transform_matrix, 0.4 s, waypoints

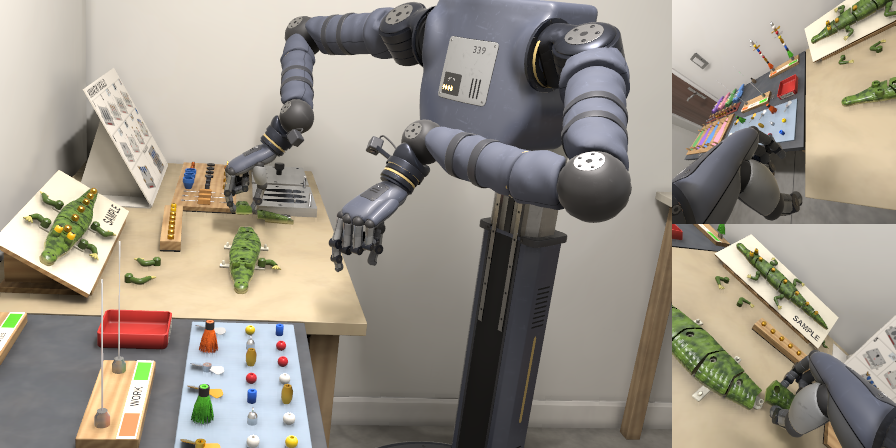R 372 -353 63, 1 0 -100, 92 -39 0, 15, tips 15 26 124, 15 67 125, 6 45 63, -10 42 56, -22 41 51. L 420 99 103, 0 0 -100, -100 0 0, 34, tips 15 -13 124, 15 -80 125, 6 -43 74, -10 -41 66, -21 -39 60. Base. Camera 1177 1020 527, -58 -76 -29, -81 59 9
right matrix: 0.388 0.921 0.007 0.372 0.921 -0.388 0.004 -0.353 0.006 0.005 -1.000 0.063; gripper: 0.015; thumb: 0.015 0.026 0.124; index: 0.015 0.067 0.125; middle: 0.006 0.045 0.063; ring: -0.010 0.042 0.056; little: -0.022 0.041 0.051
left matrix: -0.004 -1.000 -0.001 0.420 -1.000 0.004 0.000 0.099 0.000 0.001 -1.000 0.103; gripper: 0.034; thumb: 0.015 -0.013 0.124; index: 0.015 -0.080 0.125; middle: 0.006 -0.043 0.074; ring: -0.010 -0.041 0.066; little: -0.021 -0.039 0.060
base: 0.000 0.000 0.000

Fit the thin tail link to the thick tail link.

right matrix: 0.443 0.897 -0.005 0.366 0.897 -0.443 -0.003 -0.358 -0.005 -0.003 -1.000 0.061; gripper: 0.000; thumb: 0.016 0.040 0.120; index: 0.017 0.053 0.122; middle: 0.006 0.044 0.063; ring: -0.011 0.042 0.056; little: -0.021 0.041 0.052
left matrix: -0.004 -1.000 -0.001 0.420 -1.000 0.004 0.000 0.100 0.000 0.001 -1.000 0.103; gripper: 0.035; thumb: 0.015 -0.012 0.124; middle: 0.006 -0.044 0.073; little: -0.021 -0.040 0.058
base: 0.000 0.000 0.001
